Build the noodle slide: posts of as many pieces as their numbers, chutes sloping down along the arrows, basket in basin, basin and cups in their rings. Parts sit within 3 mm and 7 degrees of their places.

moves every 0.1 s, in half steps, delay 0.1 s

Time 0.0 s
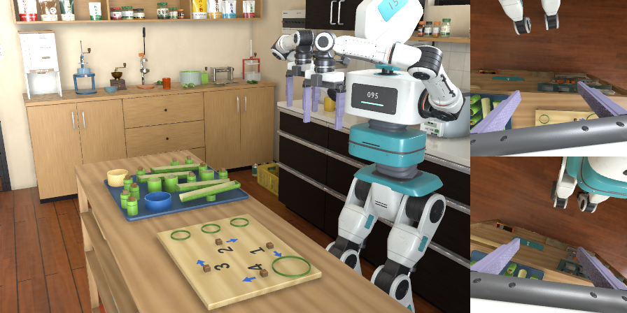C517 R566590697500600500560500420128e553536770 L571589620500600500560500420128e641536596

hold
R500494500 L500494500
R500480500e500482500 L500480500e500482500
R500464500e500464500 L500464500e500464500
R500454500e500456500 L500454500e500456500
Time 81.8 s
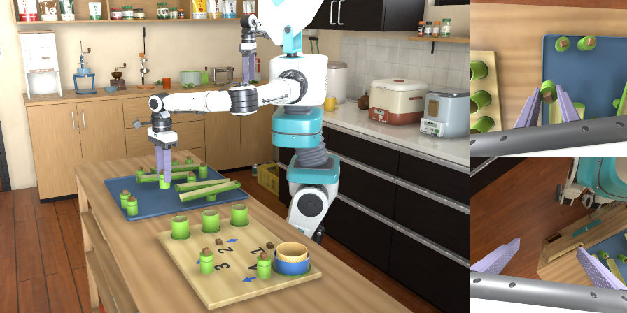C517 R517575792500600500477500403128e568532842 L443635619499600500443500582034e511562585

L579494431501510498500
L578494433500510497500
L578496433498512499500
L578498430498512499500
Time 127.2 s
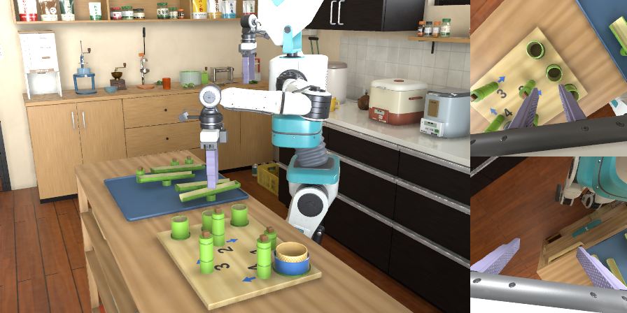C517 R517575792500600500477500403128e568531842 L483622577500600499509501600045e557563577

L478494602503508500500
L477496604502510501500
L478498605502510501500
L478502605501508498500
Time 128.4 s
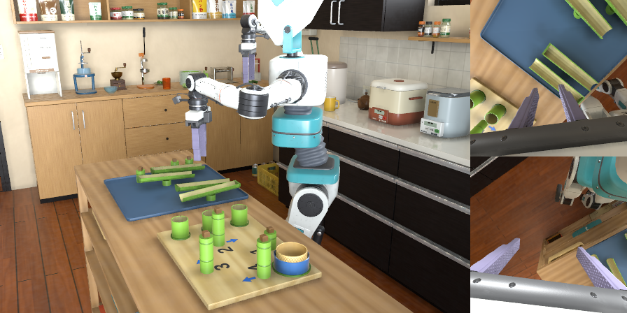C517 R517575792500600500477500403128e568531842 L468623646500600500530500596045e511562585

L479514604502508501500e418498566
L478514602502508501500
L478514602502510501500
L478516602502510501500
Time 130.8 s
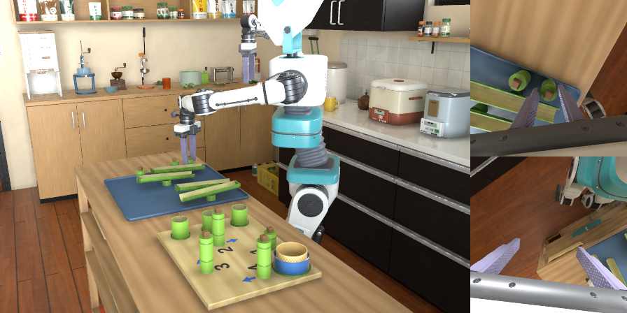C517 R517575792500600500477500403128e568531842 L449657736500600500555500583042e473578666

hold
hold
L500500500
hold
L500500500500500500493
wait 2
L500470500
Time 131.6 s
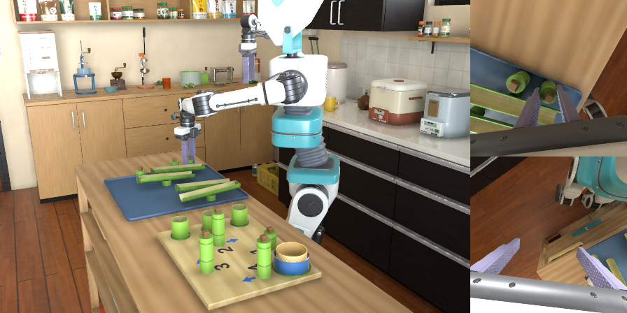C517 R517575792500600500477500403128e568531842 L449658736500600500555500583034e473579666

L501438496
L505420476
L512422452
L518436427e492458423
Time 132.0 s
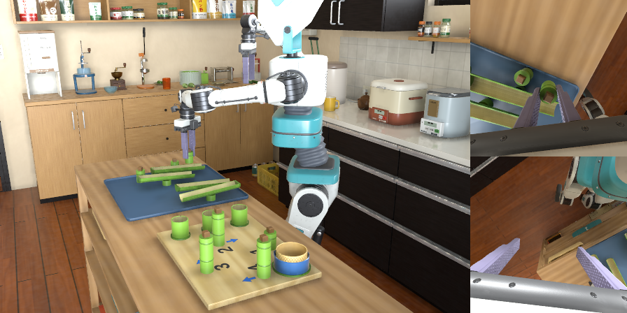C517 R517575792500600500477500403128e568531842 L450645733499600500555500583034e471571658

L521452409500498497500e499468406
L524464402
L527470398
L526474396498498499500
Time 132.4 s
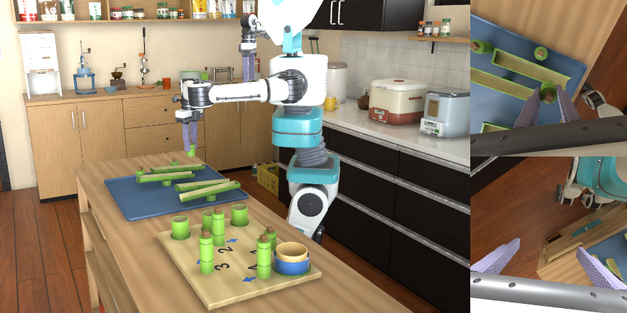C517 R517575792500600500477500403128e568531842 L454635713500600501554499584034e472565636

L525476397
L528480397
L528480397
L528482397
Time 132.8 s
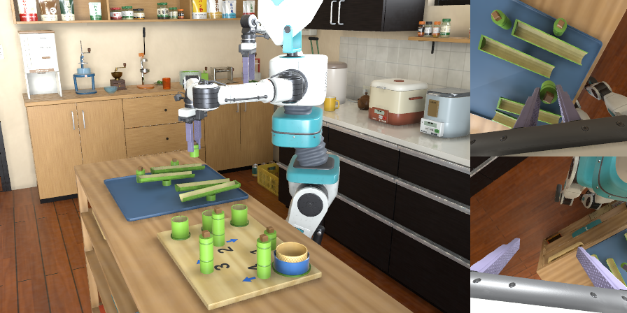C517 R517575792500600500477500403128e568531842 L460630693499600501554500584034e478564619

L528484397498498499500
L528484397
L528484397
L528484397
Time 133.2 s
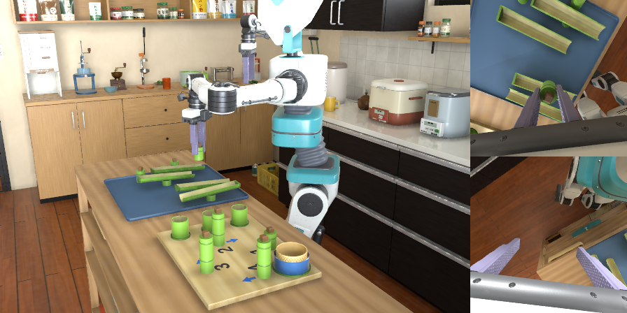C517 R517575792500600500477500403128e568531842 L466626670499600501553500585034e493563599

L529486398
L531486396498498499500
L531488396
L529488398
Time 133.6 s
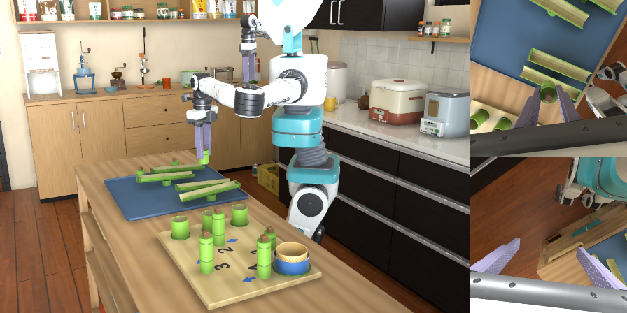C517 R517575792500600500477500403128e568531842 L473622644499600501552500585034e520562581

L529490398
L531490396498498499500e595506477
L532490397e592510485
L531490399e591510494
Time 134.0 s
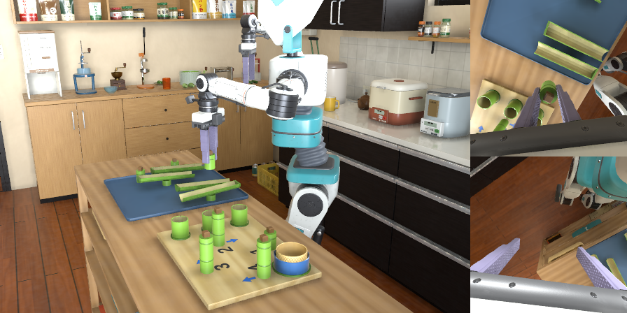C517 R517575792500600500477500403128e568532842 L479620624500600501552500586034e537563577

L531490396e583506501
L532492397498498499500e571508504
L532494397e563506506
L532494397e559494508
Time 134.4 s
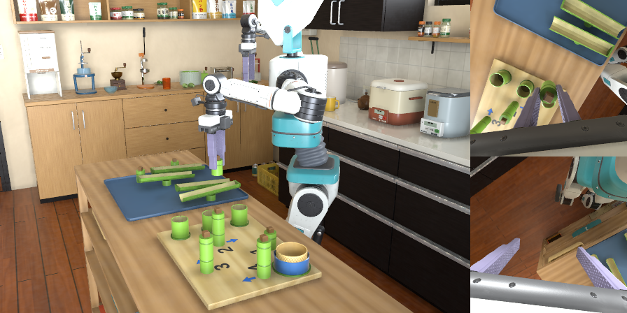C517 R517575792500600500477500403128e568531842 L486618601500600501551499586034e556565576

L534492399e553486509
L532494397
L534496399e535480510
L534496399497498500500e530472509
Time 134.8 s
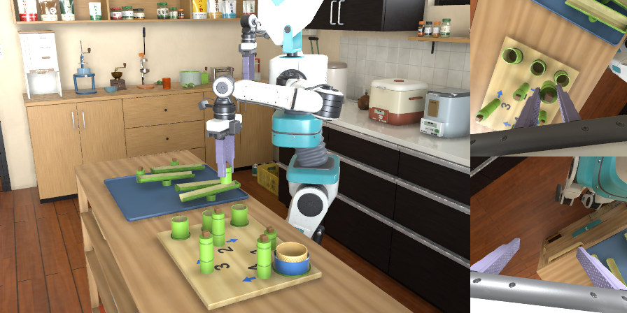C517 R517575792500600500477500403128e568531842 L495617576500600501551499586034e569561579

L534496399e518486506
L532498397
L532500397500500500500
L535502397
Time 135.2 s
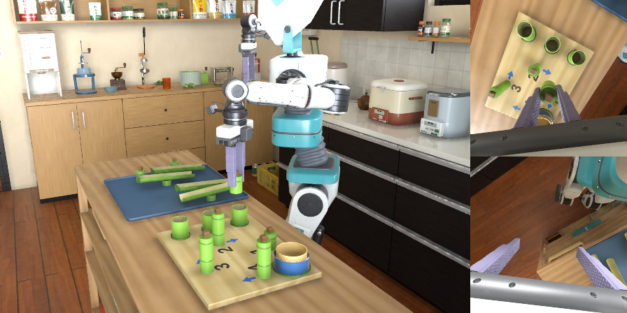C517 R517575792500600500477500403128e568531842 L501616556500600501550500587034e572559580

L535504400497498500500
L535506400e476500492
L535508400e465506490
L531514402498500499500
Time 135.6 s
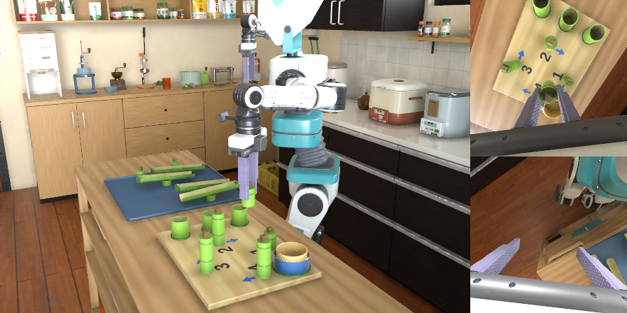C517 R517575792500600500477500403128e568532842 L510617533500600501549499587034e569558579

L530520408
L524528429
L515530452
L505520476
